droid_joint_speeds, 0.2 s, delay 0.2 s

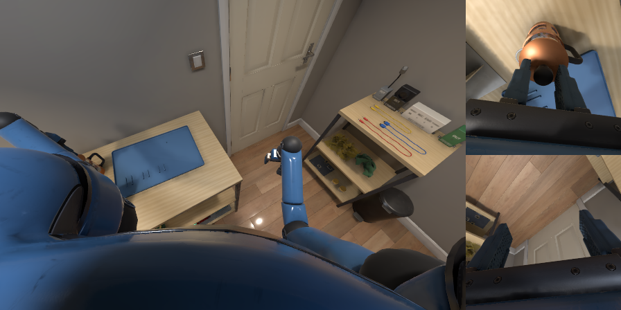R joints -10 9 106 0 -104 5, 517 -139 945, 20 4 -98, -9 100 2, 94. L joints 69 53 53 0 -106 -161, 307 800 1053, 0 0 -100, 100 -5 0, 35. Torso joints 749. Base. Camera 97 13 1659, 51 9 -86, 18 -98 0

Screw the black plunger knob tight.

[0.01, 0.00, 0.01, 0.00, 0.00, -0.01, 0.00, -0.01, 0.00, 0.02, -0.04, -0.02, 2.21, 0.62, 0.000, 0.000, 0.000, 0.00]
